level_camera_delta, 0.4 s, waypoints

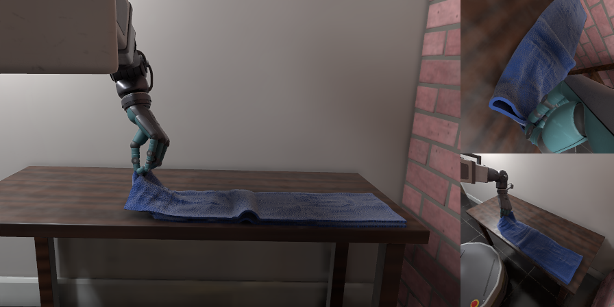R -193 231 810, -34 90 -27, 93 29 -20, 0, tips 18 41 121, 21 56 121, 5 51 120, -13 58 119, -28 75 108. Camera 310, 1 23 97, 100 -3 0

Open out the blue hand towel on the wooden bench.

R454546499499503504501t501508497i499492497m500497499r500500500l500500500
